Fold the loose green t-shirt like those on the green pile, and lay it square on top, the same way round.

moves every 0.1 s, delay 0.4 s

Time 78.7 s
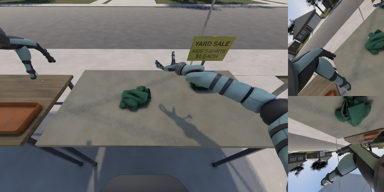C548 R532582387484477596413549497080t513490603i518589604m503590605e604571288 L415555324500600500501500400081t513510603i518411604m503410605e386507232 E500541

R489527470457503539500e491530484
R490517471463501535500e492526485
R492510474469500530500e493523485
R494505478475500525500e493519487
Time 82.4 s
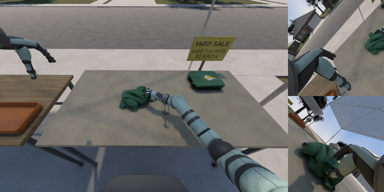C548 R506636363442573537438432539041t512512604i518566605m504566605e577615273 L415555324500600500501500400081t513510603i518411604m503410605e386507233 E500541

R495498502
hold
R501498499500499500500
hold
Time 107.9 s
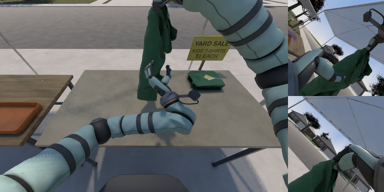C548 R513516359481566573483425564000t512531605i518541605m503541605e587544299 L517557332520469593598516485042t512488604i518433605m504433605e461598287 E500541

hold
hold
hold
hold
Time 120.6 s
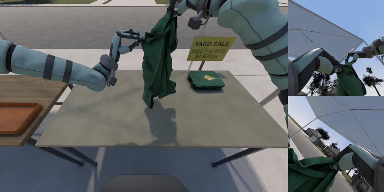C548 R523523357461566564466425556000t513531605i518541605m503540605e605552290 L498538340594497535514594471000t511466605i518459605m503458606e409524289 E500541

R495503498500498500500 L494486502499498509500
R495503498500498500500 L495486502499497510500e492491487
R495503497500498500500 L495486502499497510500e492493487
R494503497500498500500 L494486502499497509500e493493488
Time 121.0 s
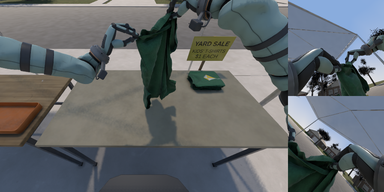C548 R523524357459566563465425556000t513531605i518541605m503540605e605553290 L494535341592512536499596470000t511466605i518459605m503458606e404516282 E500541

R495503498500498500500 L495486502498497508500e493495489
R495502498500498500500 L495485502498496508500
R495503497500498500500 L495486502498495508500
R496502497501498500500 L496486501497495507500
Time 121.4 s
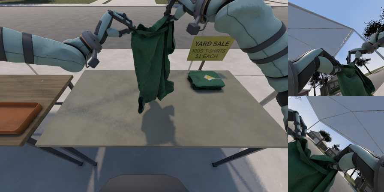C548 R521526356457566562463425555000t513531605i518541605m503540605e605554290 L491529342588526539486594468000t511466605i518459605m503458606e401511275 E500541

R496502497501498500500 L495486502497495507500
R495503497500498500500 L495486502497495507500e499493491
R495503498500498500500 L495486502497494506500e499495493
R495503498500498500500 L495487502496494505500e501493493
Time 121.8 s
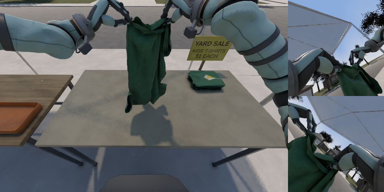C548 R518528356456566561461425553000t513531605i518541605m503540605e604555291 L489524344582538544477590464000t511466605i518459605m503458606e399507269 E500541

R495503498500498500500 L496487502496494505500
R495503497500498500500 L496487502496494505500
R496503497500498500500 L496486502496493505500
R496503497500498500500 L495486502496493504500e509486490
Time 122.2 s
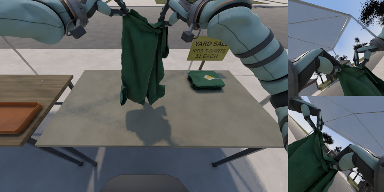C548 R516530355454566560460425552000t513531605i518541605m503540605e603557291 L487519346574548548472586457000t511466605i518459605m503458606e398503265 E500541

R496503497500498500500 L495486502496493503500e509487491
R495503498500498500500 L495487502495493503500e512486491
L497491500
hold
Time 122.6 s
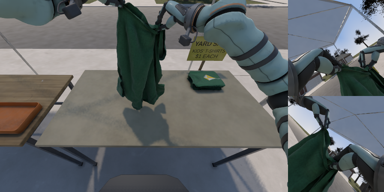C548 R514532355452566558458425551000t513531605i518541605m503540605e603558291 L484514347565556551470581449000t511466605i518459605m503458606e401497260 E500541

hold
hold
hold
hold
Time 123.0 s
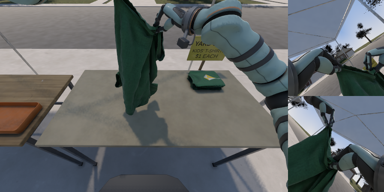C548 R512533354451566557457425550000t513531605i518541605m503540605e602559292 L482510348560561552472577443000t511466605i518459605m503458606e404492256 E500541

L502498499
hold
hold
L500499498
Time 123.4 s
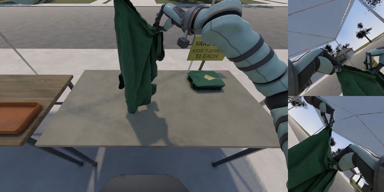C548 R512533354451566557457425550000t513531605i518541605m503540605e602559292 L482510348560561552472577443000t511466605i518459605m503458606e404492256 E500541

hold
hold
hold
hold
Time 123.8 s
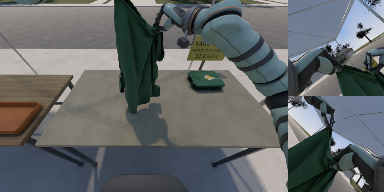C548 R512533354451566557457425550000t513531605i518541605m503540605e602559292 L483510349560561552472577443000t511466605i518459605m503458606e405492256 E500541

hold
hold
Rt505539477i497476486m501489493
Rt503523489i498490495m500501498
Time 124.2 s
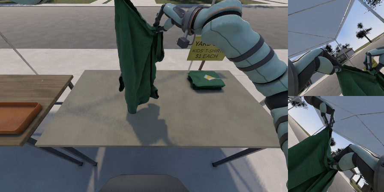C548 R512533354451566557457425550000t513531605i518541605m503540605e602559292 L483510349560561552472577443000t511466605i518459605m503458606e405492256 E500541

Rt500496499i500513501m500516501
Rt500479499i501527500m500524501
Rt500474500m501524501
Rt500479500i502520499m500517500
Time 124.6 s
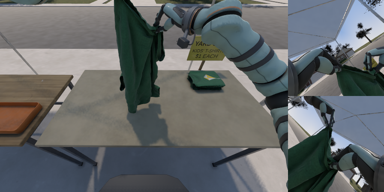C548 R512533354451566557457425550000t513531605i518541605m504540605e602559292 L483510349560561552472577443000t511466605i518459605m503458606e405492256 E500541

Rt500491499i500507499
Rt500499500m500503500
hold
hold
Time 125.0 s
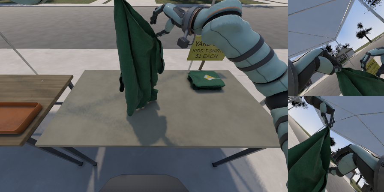C548 R512533354451566557457425550038t513513605i518565606m504564605e602559292 L483510349560561552472577443000t511466605i518459605m503458606e405492256 E500541

hold
hold
hold
hold
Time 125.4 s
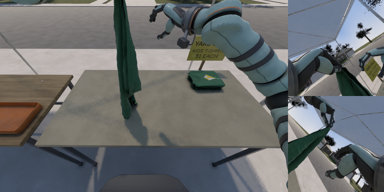C548 R512533354451566557457425550047t513509605i518569605m504569605e602559292 L483510349560561552472577443000t511466605i518459605m503458606e405492256 E500541

hold
hold
hold
hold
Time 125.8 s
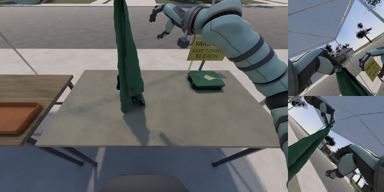C548 R512533354451566557457425550047t513510605i518569605m504569605e602559292 L483510349560561552472577443000t511466605i518459605m503458606e405492256 E500541

R499498498
hold
hold
R500499499
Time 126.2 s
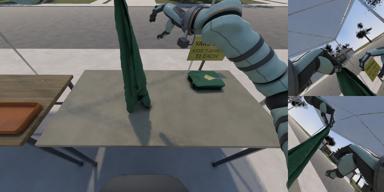C548 R512533354451566557457425550047t513510605i518569605m504569605e602559292 L483510349560561552472577443000t511466605i518459605m503458606e405492256 E500541

R502498498
R508496493
R514494489
R517494488
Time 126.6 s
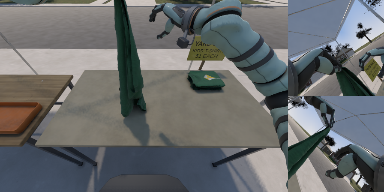C548 R512533354451566557457425550047t513510605i518569605m504569605e602559292 L483510349560561552472577443000t511466605i518459605m503458606e405492256 E500541

R518494488
R517494488
R517497487
R519510485501499501500
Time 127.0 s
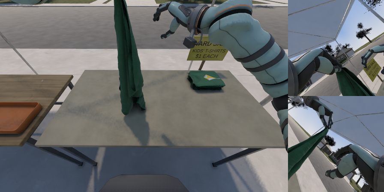C548 R516532351451566557457425550047t513510605i518569605m504569605e605558290 L483510349560561552472577443000t511466605i518459605m503458606e405492256 E500541

R522522484503498502500
R523527483503497503500
R523528483503497503500
R523527483503497503500
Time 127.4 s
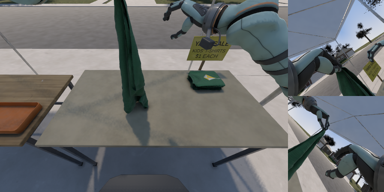C548 R524531346450565557457424550047t513510605i518569605m504569605e613557284 L483510349560561552472577443000t511466605i518459605m503458606e405492256 E500541

R522527483503497502500
R522527483503497502500
R522527484502497503500
R522528483502497503500
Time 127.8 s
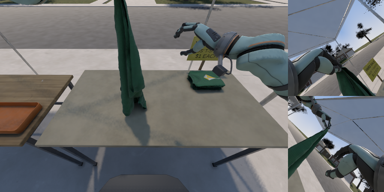C548 R534543340445560558459420544047t513510605i518569605m504569605e623566270 L483510349560561552472577443000t511466605i518459605m503458606e404492256 E500541

R520524485503498502500
R511513491
hold
hold
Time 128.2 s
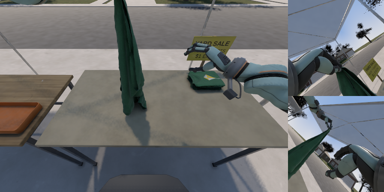C548 R544556333440556558460417539047t513510605i518569605m504569605e631569253 L483510349560561552472577443000t511466605i518459605m503458606e404492256 E500541

hold
hold
hold
hold
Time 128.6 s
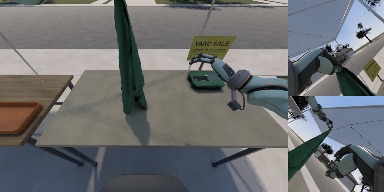C548 R548561330439554558461416537047t513510605i518569605m504569605e634567244 L483510349559561552472577443000t511466605i518459605m503458606e404492257 E500541

hold
hold
Le498503503
Le494506505
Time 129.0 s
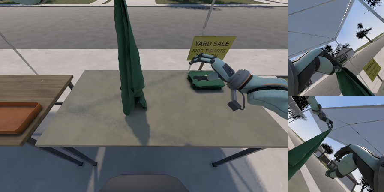C548 R549561330439554558461416537047t513510605i518569605m504569605e635567244 L483510349560561552472577443000t511466605i518459605m503458606e405492256 E500541

Le493508505
Le493509505
Le494508505
hold
